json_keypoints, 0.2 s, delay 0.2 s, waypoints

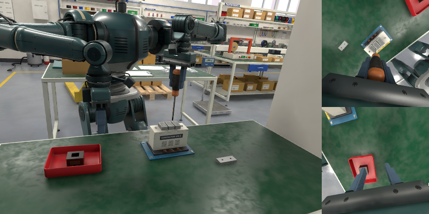R 418 -305 183, 0 0 -100, 94 -35 0, 52. L 418 -1 273, 0 0 -100, -97 -24 0, 29. Base. Camera 960 -567 470, -69 63 -35, 65 75 8
{"right": {"points": [417.5, -305.4, 303.1, 384.4, -292.4, 183.0, 451.6, -317.6, 183.2]}, "left": {"points": [418.8, -1.8, 392.7, 394.4, -7.1, 272.8, 442.2, 4.7, 272.6]}, "base": [0.0, 0.0, 0.000]}

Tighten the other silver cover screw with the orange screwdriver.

{"right": {"points": [417.4, -305.3, 303.3, 384.1, -292.4, 183.3, 451.2, -317.6, 183.4]}, "left": {"points": [407.4, -27.2, 392.8, 402.4, -36.9, 272.8, 410.9, -17.8, 272.7]}, "base": [0.6, 0.1, 0.000]}
